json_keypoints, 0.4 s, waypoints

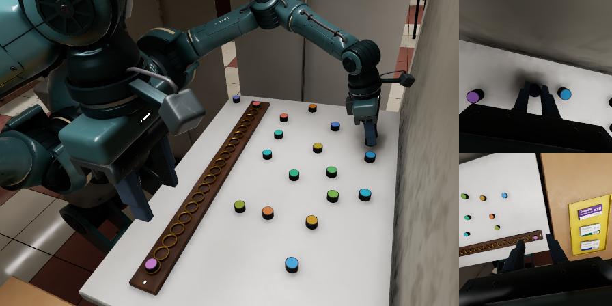R 399 -311 280, 0 0 -100, 0 -100 0, 44. L 622 202 24, 26 -1 -97, 0 -100 1, 22. Base. Camera 607 -492 532, -38 67 -63, 91 40 -12
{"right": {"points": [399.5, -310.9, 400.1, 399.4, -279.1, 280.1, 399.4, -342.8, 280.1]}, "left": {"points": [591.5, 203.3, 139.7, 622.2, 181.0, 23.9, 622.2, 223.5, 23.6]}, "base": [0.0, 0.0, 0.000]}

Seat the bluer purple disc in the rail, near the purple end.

{"left": {"points": [589.7, 202.4, 155.1, 620.2, 182.5, 39.4, 621.3, 217.9, 39.0]}, "base": [-0.2, 0.1, 0.000]}
